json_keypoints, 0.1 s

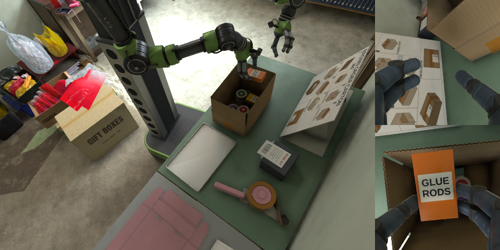R 509 41 238, 35 -6 -94, -18 -98 0, 41, tips 0 -29 145, 12 29 146, -12 29 146. L 589 240 206, 25 -87 -43, -61 20 -76, 44, tips 0 31 145, 12 -29 146, -12 -30 146. Base. Camera 698 -684 1007, -36 41 -84, 88 44 -16
{"right": {"points": [467.3, 48.0, 350.1, 514.4, 70.5, 237.8, 503.8, 10.7, 237.8], "thumb": [0.0, -29.0, 144.7], "index": [11.5, 28.7, 146.4], "middle": [-11.5, 29.0, 146.3]}, "left": {"points": [558.9, 344.1, 256.9, 569.0, 246.1, 181.2, 608.1, 233.3, 229.8], "thumb": [0.0, 31.2, 145.3], "index": [11.5, -29.5, 146.5], "middle": [-11.5, -29.5, 146.2]}, "base": [0.0, 0.0, 0.000]}

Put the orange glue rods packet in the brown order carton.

{"right": {"points": [473.6, 50.9, 302.8, 516.5, 66.7, 189.5, 508.5, 21.6, 189.4], "thumb": [0.0, -16.4, 141.7], "index": [11.5, 17.2, 143.5], "middle": [-11.5, 18.0, 143.2]}, "left": {"points": [558.9, 344.1, 256.9, 568.9, 246.2, 181.1, 608.2, 233.3, 230.0], "thumb": [0.0, 31.6, 145.2], "index": [11.5, -29.9, 146.7], "middle": [-11.5, -29.8, 146.3]}}
